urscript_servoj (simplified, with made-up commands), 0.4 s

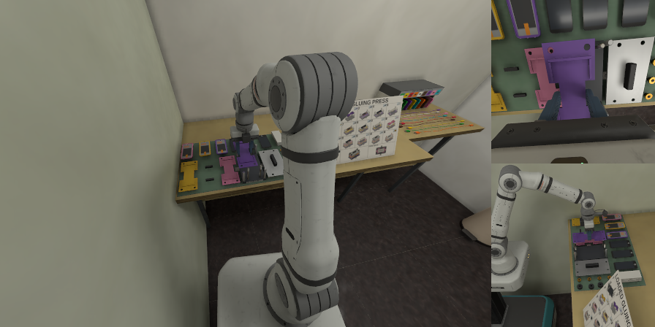R joints -10 20 102 0 58 4, 557 91 970, 0 1 -100, 10 -99 -1, 45. Torso joints 423. Camera 4 142 1456, 69 -7 -72, -10 -99 0
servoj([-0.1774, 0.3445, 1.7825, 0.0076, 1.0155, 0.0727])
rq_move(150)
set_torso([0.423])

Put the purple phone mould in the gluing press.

servoj([-0.1246, 0.3464, 1.8016, -0.0030, 0.9883, 0.0252])
rq_move(168)
